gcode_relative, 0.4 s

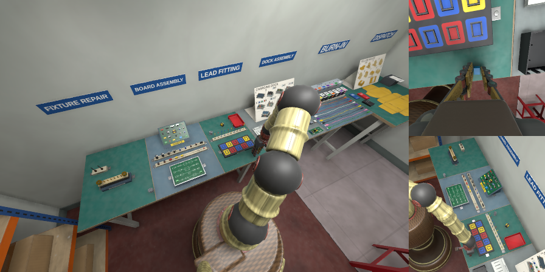R 364 -429 831, -1 0 -100, -16 -99 0, 22. Base. Camera 44 153 1742, 55 -26 -79, -43 -90 0

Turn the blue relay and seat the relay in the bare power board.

G91 G1 X0.3 Y0.2 Z2.7 A0.0 B0.0 C0.0 S11.2
